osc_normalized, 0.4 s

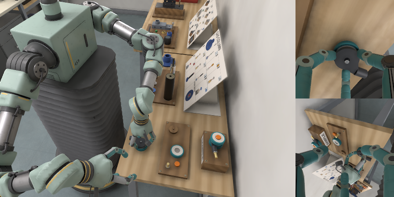R 441 -363 168, 46 54 -70, -87 42 -24, 72, tips 0 -44 147, 38 22 147, -38 22 147. L 430 -159 31, 0 -1 -100, -40 -92 1, 42, tips 0 34 146, 23 -13 145, -23 -10 146. Base. Camera 606 -632 836, -21 66 -72, 95 31 1

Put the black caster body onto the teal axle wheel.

[0.000, 0.000, 0.000, 0.000, 0.000, 0.000, -0.02, 0.000, 0.000, 0.000, 0.000, 0.000, 0.000, 0.000, 0.000, 0.000, 0.005, -0.002, -0.008, 0.000, 0.000, 0.000, 0.60, 0.000, 0.193, 0.085, 0.116, -0.143, 0.086, -0.084, -0.110, 0.056, 0.000, 0.000, 0.000]
